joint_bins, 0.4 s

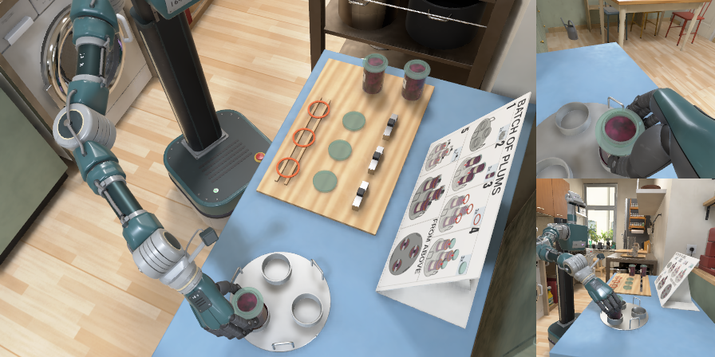R joints 65 43 -62 44 90 -40 17, 759 -347 80, 18 49 -85, 94 -33 1, 49, tips 15 13 124, 21 78 125, 3 76 126, -12 71 122, -28 72 109. Torso joints 659. Camera 1069 -418 1052, -45 26 -85, 63 77 -10

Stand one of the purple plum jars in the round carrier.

127 126 129 124 129 129 124 90 128 126 129 128 130 128 127 129 128 128 128 128 128 128 128 128
